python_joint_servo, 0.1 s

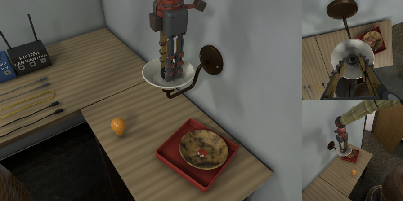R joints -22 34 -2 95 1 53 -167, 622 238 261, -1 1 -100, 14 -99 -1, 42. Torso joints 260. Camera 438 -292 662, 17 71 -68, 96 -27 -5
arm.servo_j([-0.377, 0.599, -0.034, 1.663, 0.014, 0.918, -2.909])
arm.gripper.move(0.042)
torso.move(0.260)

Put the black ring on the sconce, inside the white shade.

arm.servo_j([-0.377, 0.600, -0.029, 1.667, 0.014, 0.907, -2.909])
arm.gripper.move(0.036)
